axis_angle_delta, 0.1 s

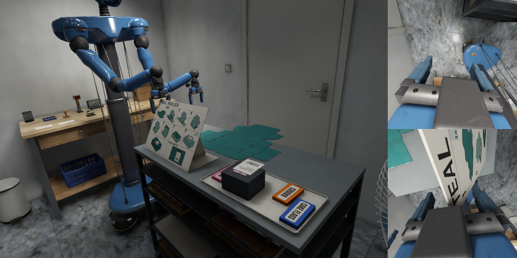R 570 66 197, 0 0 -100, 0 -100 0, 94. L 328 499 127, 0 0 -100, 0 -100 0, 94. Base. Camera 1742 -499 500, -79 53 -33, 58 81 -9

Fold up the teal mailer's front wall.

left position: 0.0 0.0 0.0
base: 0.1 0.5 0.0
